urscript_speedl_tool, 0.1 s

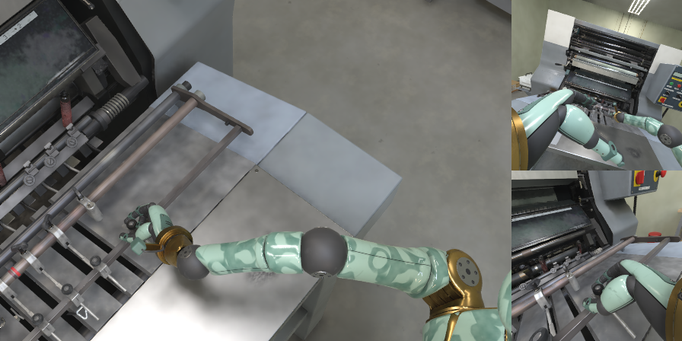R -208 1121 473, -78 62 4, 14 12 98, 9, tips 13 24 104, 13 55 105, 5 36 62. L 45 830 52, 16 46 87, 98 5 -21, 81, tips 13 10 103, 18 -89 104, 3 -89 105. Camera 2176, 2 88 47, 100 -2 0

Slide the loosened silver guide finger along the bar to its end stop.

speedl(in_tool([0.001, -0.003, 0.006, 0.00, 0.00, 0.00]), a=5) # right
rq_move(244) # right
set_thumb([0.000, 0.000, 0.000]) # right
set_index([0.005, -0.012, 0.000]) # right
set_middle([0.000, 0.000, 0.000]) # right
speedl(in_tool([0.000, 0.003, -0.001, 0.00, 0.00, 0.00]), a=5) # left
rq_move(0) # left
set_thumb([0.000, 0.000, 0.000]) # left
set_index([0.000, 0.000, 0.000]) # left
set_middle([0.000, 0.000, 0.000]) # left
